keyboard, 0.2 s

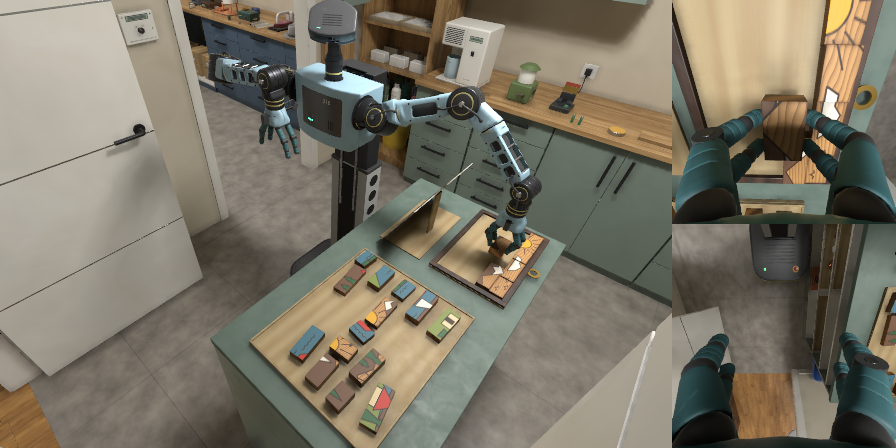R -179 617 1091, 0 100 0, 74 0 -67, 112, tips 19 -66 131, 19 66 131, -19 66 131, -19 -66 131. L 560 842 868, 0 100 0, 75 0 -66, 39, tips 19 28 130, 19 -28 131, -19 -28 131, -19 27 131. Base. Camera 1787, 1 66 75, 100 -2 0

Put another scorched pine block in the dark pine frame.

L> f16 x15
